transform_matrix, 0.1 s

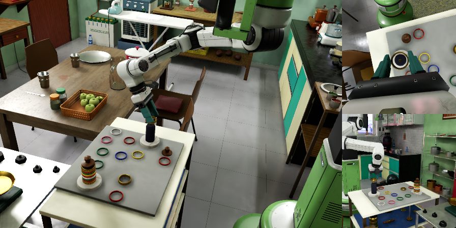R 683 26 150, -50 0 -87, 1 100 0, 48. Base. Camera 335 1036 817, 22 -83 -52, -95 -30 8
matrix: -0.865 0.005 -0.501 0.683 0.005 1.000 0.002 0.026 0.501 -0.001 -0.865 0.150; gripper: 0.048
base: 0.000 0.000 0.000

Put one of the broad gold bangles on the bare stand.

matrix: -0.865 0.006 -0.501 0.683 0.006 1.000 0.001 0.025 0.501 -0.002 -0.865 0.146; gripper: 0.044
